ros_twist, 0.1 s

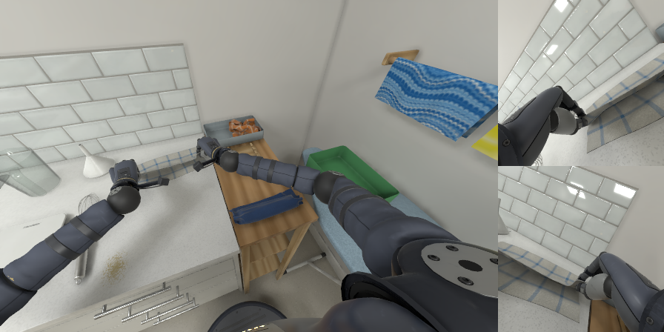R 713 -20 953, 51 35 -78, 81 11 58, 0, tips 12 43 124, 17 52 126, 7 45 63, -10 43 56, -22 41 51. L 676 216 952, 56 14 -81, -81 -11 -58, 0, tips 13 -40 125, 17 -50 125, 6 -45 63, -10 -43 56, -22 -42 51. Base. Head -20 46. Camera 126 -28 1441, 66 -24 -72, -34 -94 0

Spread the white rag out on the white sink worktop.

right_twist: {linear: {x: -0.027, y: -0.009, z: -0.042}, angular: {x: 0.00, y: 0.00, z: 0.00}}
right_gripper: {position: 0.000}
right_thumb: {thumb_x: 0.000, thumb_y: 0.000, thumb_z: 0.000}
right_index: {index_x: 0.000, index_y: 0.000, index_z: 0.000}
right_middle: {middle_x: 0.000, middle_y: 0.000, middle_z: 0.000}
right_ring: {ring_x: 0.000, ring_y: 0.000, ring_z: 0.000}
right_little: {little_x: 0.000, little_y: 0.000, little_z: 0.000}
left_twist: {linear: {x: -0.024, y: -0.001, z: -0.037}, angular: {x: 0.00, y: 0.00, z: 0.00}}
left_gripper: {position: 0.000}
left_thumb: {thumb_x: 0.000, thumb_y: 0.000, thumb_z: 0.000}
left_index: {index_x: 0.000, index_y: 0.000, index_z: 0.000}
left_middle: {middle_x: 0.000, middle_y: 0.000, middle_z: 0.000}
left_ring: {ring_x: 0.000, ring_y: 0.000, ring_z: 0.000}
left_little: {little_x: 0.000, little_y: 0.000, little_z: 0.000}
cmd_vel: {linear: {x: 0.000, y: 0.000}, angular: {z: 0.00}}
head: {pan: 0.00, tilt: 0.00}
